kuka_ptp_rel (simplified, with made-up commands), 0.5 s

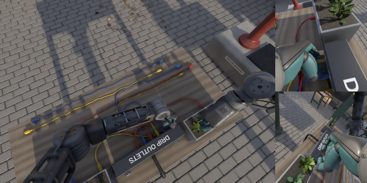R joints 60 98 -76 134 119 -71 -88, 259 -301 253, 1 0 -100, -43 91 -1, 15, tips 17 26 106, 17 68 108, 6 43 74, -10 40 66. L joints 48 -3 -91 74 60 -59 23, 297 -202 28, -46 14 -88, -42 84 35, 1, tips 14 -36 105, 19 -59 108, 7 -45 63, -10 -44 55. Torso joints 453. Base. Camera 217 -12 793, 39 -8 -92, -19 -98 0

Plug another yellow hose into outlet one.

R: PTP_REL {A1 -0.05, A2 0.11, A3 -0.06, A4 0.12, A5 -0.01, A6 0.06, A7 -0.02}
R: GRIP(14.8)
L: PTP_REL {A1 2.89, A2 1.62, A3 2.66, A4 3.58, A5 2.95, A6 -3.60, A7 -1.58}
L: GRIP(16.1)
L: SET_thumb({thumb_x 0.7, thumb_y 17.6, thumb_z 5.3})
L: SET_index({index_x -2.6, index_y -18.9, index_z 2.3})
L: SET_middle({middle_x 0.0, middle_y 2.0, middle_z 6.9})
L: SET_ring({ring_x 0.0, ring_y 1.1, ring_z 5.0})
SET_base({forward 0.3, left 0.1, turn_left 0.03})
